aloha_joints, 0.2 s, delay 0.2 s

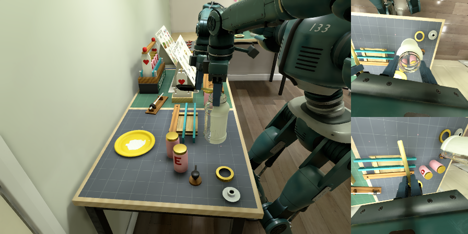R joints 102 52 -98 126 -90 74 74, 398 -143 979, 18 18 -97, -1 98 18, 9. L joints 124 21 -113 108 -62 73 51, 387 48 1026, 1 0 -100, 42 91 0, 54. Torso joints 378. Base. Camera 586 569 1316, -11 -83 -54, -99 16 -5
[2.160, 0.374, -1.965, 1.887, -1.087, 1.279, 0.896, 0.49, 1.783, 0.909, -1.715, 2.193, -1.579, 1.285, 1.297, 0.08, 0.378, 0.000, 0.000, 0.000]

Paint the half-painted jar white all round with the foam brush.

[2.268, 0.323, -2.089, 1.884, -0.982, 1.182, 1.667, 0.40, 1.853, 0.888, -1.626, 2.068, -1.478, 1.312, 1.505, 0.00, 0.379, 0.000, 0.000, 0.000]
